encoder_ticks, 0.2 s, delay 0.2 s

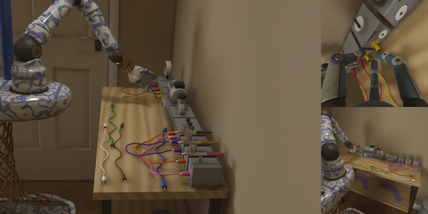R joints -53 44 -34 117 -11 -22 -141, 616 230 74, 72 14 -68, -67 -13 -73, 24, tips 0 -32 146, 11 7 147, -12 7 147. Torso joints 531. Base. Camera 421 -1585 660, 13 93 -35, 99 -11 6
1440,2554,1666,3381,1926,1794,439,24,0,-32,146,11,7,147,-12,7,147,531,0,0,2048

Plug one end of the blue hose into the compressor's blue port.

1764,2488,1803,3409,1537,1706,463,23,0,-33,147,12,7,147,-12,7,147,532,0,0,2048
